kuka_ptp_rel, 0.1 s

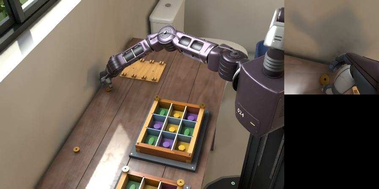R joints 91 77 -122 63 63 -50 82, 417 -648 35, 0 0 -100, 25 -97 0, 40, tips 12 13 105, 20 66 105, 5 65 105, -8 34 56, -18 33 50. Torso joints 649. Base. Camera 737 564 1076, -28 -69 -67, -89 44 -7

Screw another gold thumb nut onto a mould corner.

PTP_REL {A1 -1.35, A2 -0.64, A3 -0.15, A4 -0.58, A5 0.11, A6 1.06, A7 0.93}
GRIP(39.4)
